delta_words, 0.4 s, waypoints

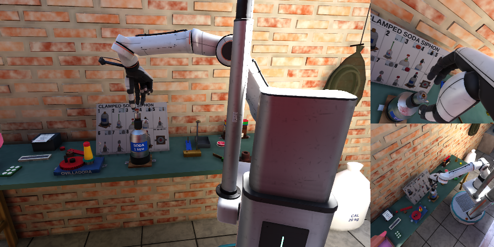R -236 258 1019, 0 100 0, 15 0 99, 64, tips 22 24 177, 34 109 177, 9 110 178, -14 57 94, -30 55 85. Base. Camera 586, 0 33 94, 100 -1 0

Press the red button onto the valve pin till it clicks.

R right 1 up 40 tipaway 0 open 1t500500500i499501500m500500500r500500500l501500500 B500500500
